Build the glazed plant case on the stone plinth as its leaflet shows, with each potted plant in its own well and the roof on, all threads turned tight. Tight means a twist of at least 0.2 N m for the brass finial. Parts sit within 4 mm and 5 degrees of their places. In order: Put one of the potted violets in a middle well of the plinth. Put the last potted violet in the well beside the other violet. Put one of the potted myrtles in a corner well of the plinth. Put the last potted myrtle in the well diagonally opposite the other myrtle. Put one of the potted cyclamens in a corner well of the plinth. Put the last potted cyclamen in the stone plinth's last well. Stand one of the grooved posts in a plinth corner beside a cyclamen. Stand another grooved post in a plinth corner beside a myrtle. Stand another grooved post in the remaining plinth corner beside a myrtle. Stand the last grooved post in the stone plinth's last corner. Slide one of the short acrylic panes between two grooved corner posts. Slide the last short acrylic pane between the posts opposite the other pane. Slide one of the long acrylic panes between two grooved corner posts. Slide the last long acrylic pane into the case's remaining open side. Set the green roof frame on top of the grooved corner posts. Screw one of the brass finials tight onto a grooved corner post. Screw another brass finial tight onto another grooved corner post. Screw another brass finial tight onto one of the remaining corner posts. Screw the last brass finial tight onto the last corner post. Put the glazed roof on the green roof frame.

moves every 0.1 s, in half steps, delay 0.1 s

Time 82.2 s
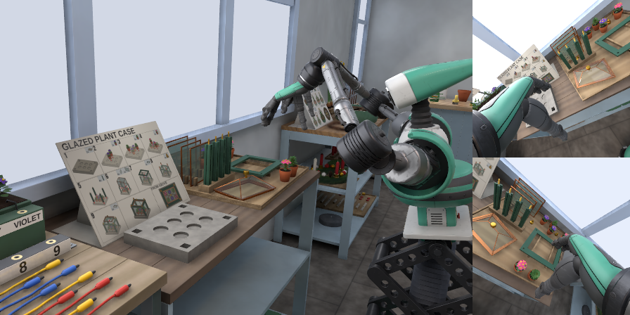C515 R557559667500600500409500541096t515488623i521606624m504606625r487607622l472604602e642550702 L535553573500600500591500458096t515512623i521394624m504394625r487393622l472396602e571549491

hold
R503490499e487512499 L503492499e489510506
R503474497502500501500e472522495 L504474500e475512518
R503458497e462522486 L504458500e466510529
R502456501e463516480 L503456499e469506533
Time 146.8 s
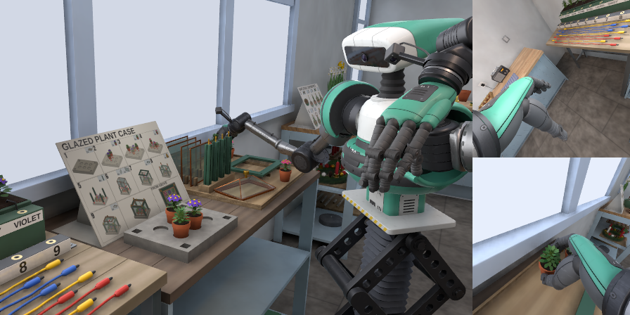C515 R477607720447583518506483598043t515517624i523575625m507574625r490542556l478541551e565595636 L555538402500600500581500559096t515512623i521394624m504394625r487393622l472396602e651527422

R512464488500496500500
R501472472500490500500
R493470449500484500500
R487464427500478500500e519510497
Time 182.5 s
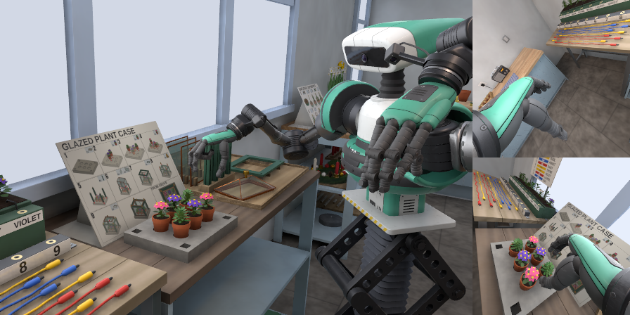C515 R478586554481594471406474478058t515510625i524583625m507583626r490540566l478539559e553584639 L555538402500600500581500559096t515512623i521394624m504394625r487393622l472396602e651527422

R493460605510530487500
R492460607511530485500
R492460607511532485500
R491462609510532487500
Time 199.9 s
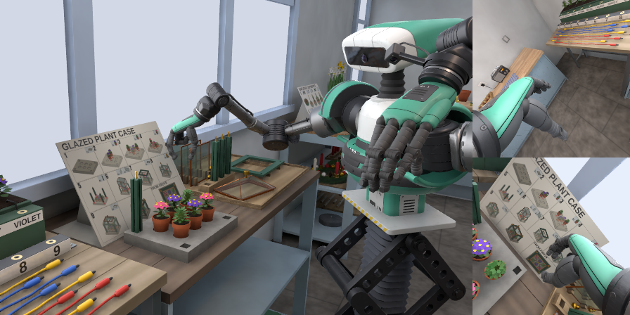C515 R457584578501600501401501514037t515521625i524572625m506573626r490540566l479539559e534574629 L556538402500600500581500559096t515512623i521394624m504394625r487393622l472396602e651528422

hold
R500500500
R500504500 L500502500
R500518500e498528490 L498514499e500506504
R498536499501500498500e494556482 L498534499e501520509
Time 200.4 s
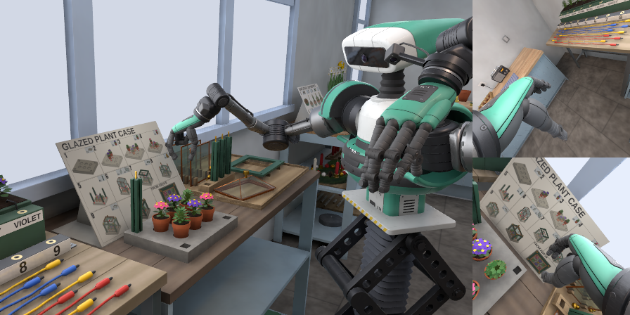C515 R457585578501600501401501514037t515521625i524572625m506573626r490540566l479539559e534574629 L555538402500600500581500559096t515512623i521394624m504394625r487393622l472396602e651528422

R498554499e495576481 L496552500501500498500e501534513
R498558499e495576485 L496558500e503540514
R500554500e496574488 L498552499e501542513
R500546500e492568488 L502544501e502544512
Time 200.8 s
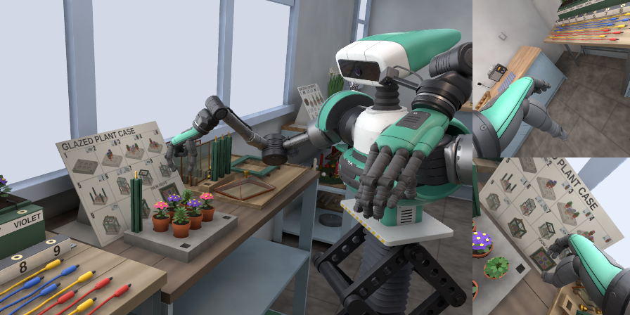C515 R457596578502600501401502514037t515521625i524572625m506573626r490540566l479539559e533587626 L555549402501600500581499559096t515512623i521394624m504394625r487393622l472396602e652533425

R502534501e489564485 L504536502e500544511
R503522499e485560483 L504526500e496544509
R502506501499500502500e489540485 L504510500499500502500
hold
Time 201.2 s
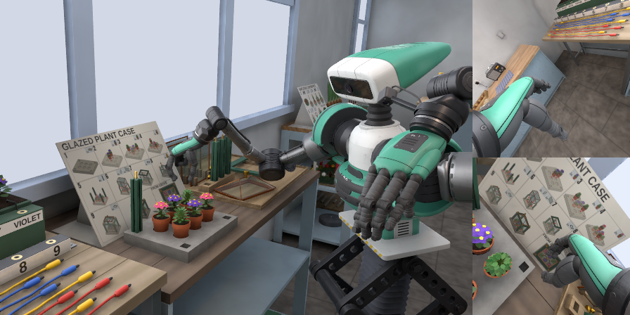C515 R457602578501600501401501515037t515521625i524572625m506573626r490540566l479539559e531601623 L555556402500600500581500559096t515512623i521394624m504394625r487393622l472396602e651542427

hold
hold
hold
R498500499
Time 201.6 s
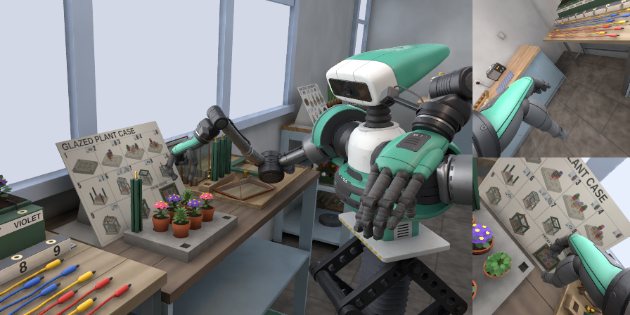C515 R457601578501600501401501514037t515521625i524572625m506573626r490540566l479539559e531602622 L556555402499600500581501559096t515512623i521394624m504394625r487393622l472396602e651543427

R498484499
R500462500
R504440506
R507430514500502500500e476460505
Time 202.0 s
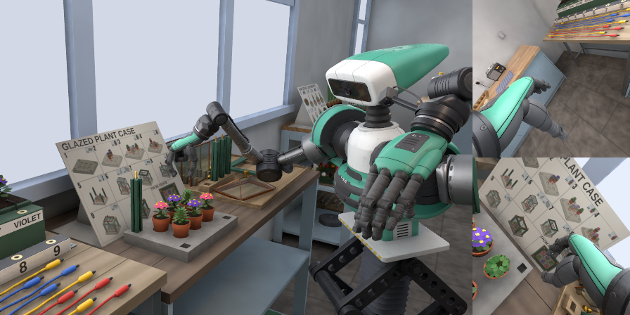C515 R457597578501600501401501514037t515521625i524572625m506573626r490540566l479539559e529601622 L555555402500600500581500559096t515512623i521394624m504394625r487393622l472396602e651543427

R512436533500506500500e491450533
R521448554500508500500e510444560
R529454577500510500500e532438580
R534454590500512500500e547430591
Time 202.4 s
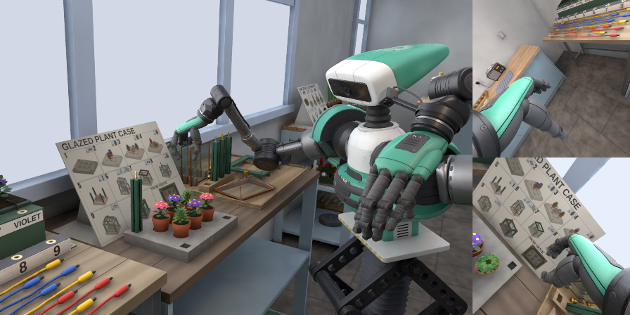C515 R460585586501600501402500518037t515521625i524572625m506573626r490540566l479539559e527592627 L555555402500600500581500559096t515512623i521394624m504394625r487393622l472396602e651543427

R536454595498514499500e560422590
R538458596498516499500e574418587
R536454595498516499500e584414578
R536456595500514500500e586424564
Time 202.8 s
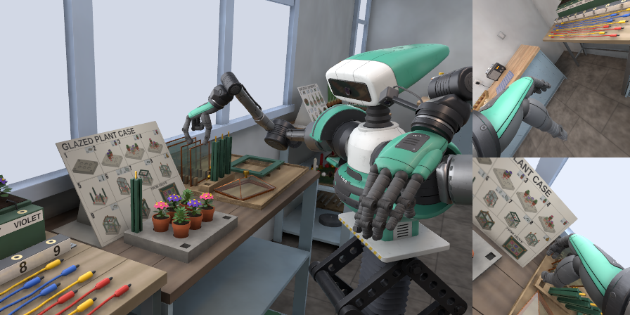C515 R467576605501600501404500528037t515521625i524572625m506573626r490540566l479539559e539577645 L555555402500600500581500559096t515512623i521394624m504394625r487393622l472396602e651543427

R536454595500514500500e584430548
R536458595500514500500e590424540
R534458590498514499500e596412529
R532466580500512500500
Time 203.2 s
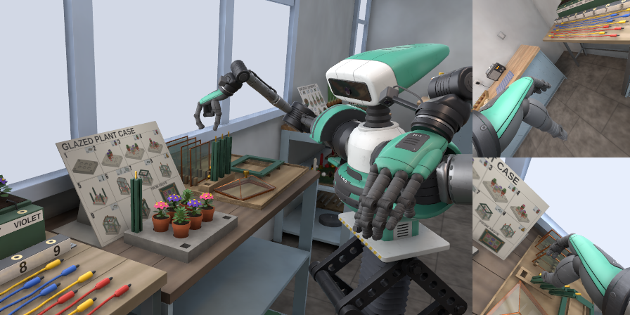C515 R474567624500600500407500537037t515521625i524572625m506573626r490540566l479539559e557562656 L555555402500600500581500559096t515512623i521394624m504394625r487393622l472396602e652543427

R526480563500510500500
R518502546500508500500
R510532528
R505552515
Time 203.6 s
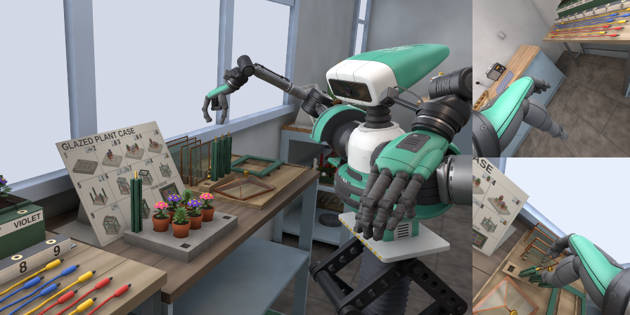C515 R479565636501600500410501543037t515521625i524572625m506573626r490540566l479539559e573548658 L556555402499600500581500559096t515512623i521394624m504394625r487393622l472396602e651543427

R504554506
R502540501
R500522500
hold
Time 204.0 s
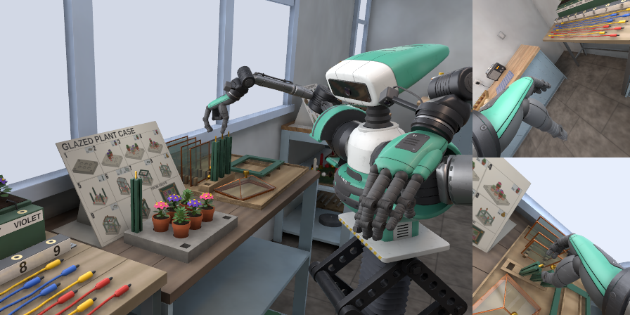C515 R479574637501600500410501543037t515521625i524572625m506573626r490540566l479539559e579545658 L555555402500600500581500559096t515512623i521394624m504394625r487393622l472396602e651543427

hold
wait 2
R499520497
R499542497
R499560497
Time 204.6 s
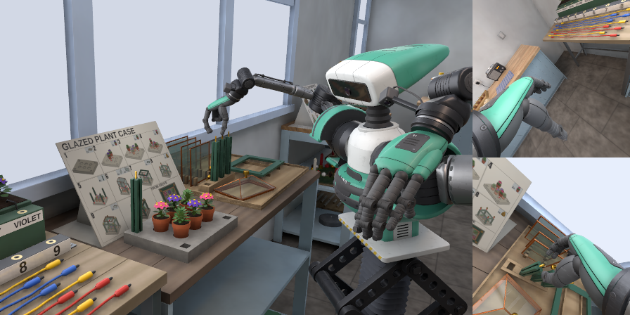C515 R479576637501600500410501543037t515521625i524572625m506573626r490540566l479539559e579545658 L555555402500600500581500559096t515512623i521394624m504394625r487393622l472396602e651543427

R498562499
R498556499
R501544498
R503524499
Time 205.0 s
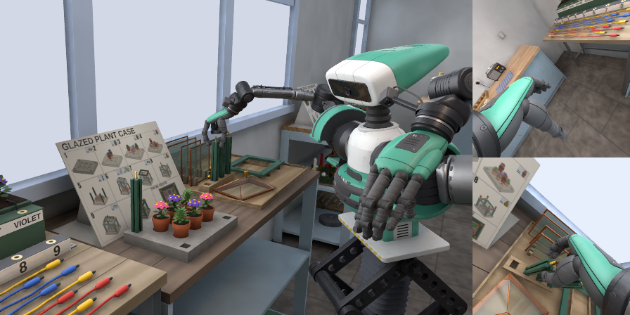C515 R479588636501600500410501543037t515521625i524572625m506573626r490540566l479539559e581544658 L555555402500600500581500559096t515512623i521394624m504394625r487393622l472396602e651543427

R502508501
hold
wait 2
Rt500506500i500495500m500494500
hold
